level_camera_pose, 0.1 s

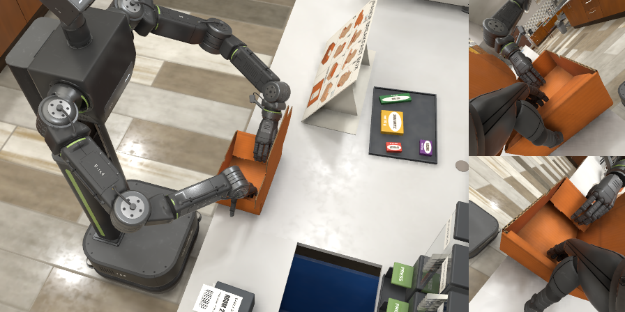R -32 1404 780, -10 96 -28, 40 29 87, 81, tips 13 -10 103, 18 88 105, 3 89 106, -10 90 102, -24 88 86. L 43 1388 971, -3 99 -10, 33 10 94, 60, tips 13 -6 104, 18 -80 105, 4 -79 105, -10 -81 102, -23 -77 91. Base. Camera 2323, -3 83 56, 100 3 0
R492851445490596472540529587081t500500500i500500500m500500500r500500500l500500500 L511847493497599490533510594060t500500500i500500500m500500500r500500500l500500500 B500500500

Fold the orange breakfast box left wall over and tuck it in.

R491853445488595470539532587081t499500501i500501499m504505500l501500500 L511848492499600495533505594047t498495500
